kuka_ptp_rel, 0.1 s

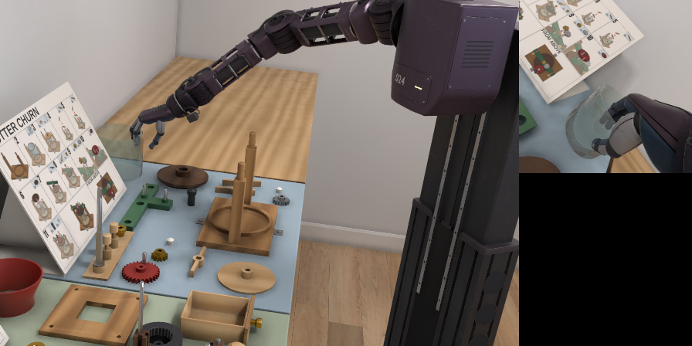R joints 55 66 -98 59 5 -7 95, 514 -534 93, 20 -13 -97, 94 -25 22, 24, tips 13 21 105, 18 59 106, 3 58 105, -10 58 102, -23 59 92. Torso joints 851. Base. Camera 947 1052 710, -41 -83 -38, -91 40 10

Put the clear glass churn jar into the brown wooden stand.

PTP_REL {A1 -1.13, A2 -1.12, A3 1.32, A4 -2.02, A5 -0.53, A6 0.86, A7 -0.04}
GRIP(16.8)
SET_little({little_x -1.0, little_y 5.0, little_z 0.0})
